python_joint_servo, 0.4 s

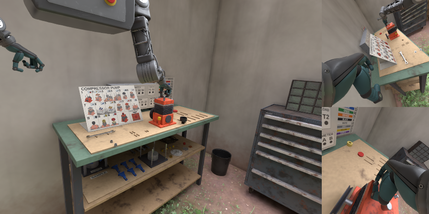R joints -21 -1 50 108 -11 -67 49, 195 -633 198, 1 1 -100, -1 -100 -1, 4, tips 16 33 106, 18 60 107, 6 44 63, -10 42 56. L joints 30 70 -56 133 74 -50 -23, 340 160 361, -1 0 -100, -26 97 0, 30, tips 15 -16 107, 16 -78 108, 6 -44 74, -10 -40 66. Torso joints 700. Base. Camera -677 209 425, 71 -66 -24, -67 -74 6
right.servo_j([-0.364, -0.015, 0.864, 1.885, -0.190, -1.170, 0.850])
right.gripper.move(0.004)
right.move_thumb(0.016, 0.033, 0.106)
right.move_index(0.018, 0.060, 0.107)
right.move_middle(0.006, 0.044, 0.063)
right.move_ring(-0.010, 0.042, 0.056)
left.servo_j([0.517, 1.226, -0.976, 2.314, 1.298, -0.867, -0.395])
left.gripper.move(0.030)
left.move_thumb(0.015, -0.016, 0.107)
left.move_index(0.016, -0.078, 0.108)
left.move_middle(0.006, -0.044, 0.074)
left.move_ring(-0.010, -0.040, 0.066)
torso.move(0.700)
base.move(0.000, 0.000, 0.000)

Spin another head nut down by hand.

right.servo_j([0.031, -0.010, 0.958, 1.663, -0.678, -1.637, 1.503])
right.gripper.move(0.000)
right.move_thumb(0.018, 0.040, 0.103)
right.move_index(0.019, 0.055, 0.105)
right.move_middle(0.006, 0.045, 0.063)
right.move_ring(-0.010, 0.043, 0.056)
left.servo_j([0.518, 1.225, -0.975, 2.314, 1.300, -0.867, -0.394])
left.move_ring(-0.010, -0.040, 0.065)
